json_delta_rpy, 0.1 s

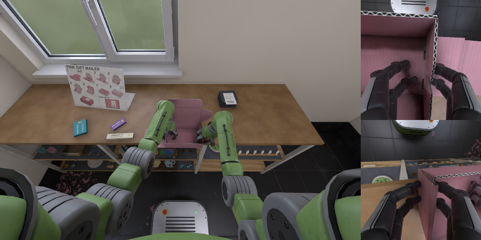R 505 -139 833, 7 27 -96, -2 96 27, 14, tips 19 -6 145, 18 24 145, -18 23 145, -18 -6 146. L 538 77 816, -10 0 -99, -1 100 0, 37, tips 19 22 146, 18 -31 146, -18 -14 143, -18 22 143. Base. Head 0 54. Camera 102 -3 1605, 58 0 -81, 0 -100 0

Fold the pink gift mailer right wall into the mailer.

{"right": {"grip": 0.08}, "left": {"position": {"x": 1.1, "y": -0.1, "z": 11.9}, "rotation": {"roll": 0.0, "pitch": -2.3, "yaw": -0.5}, "grip": 0.26}, "base": {"forward": -0.1, "left": 0.1, "turn_left": 0.1}}
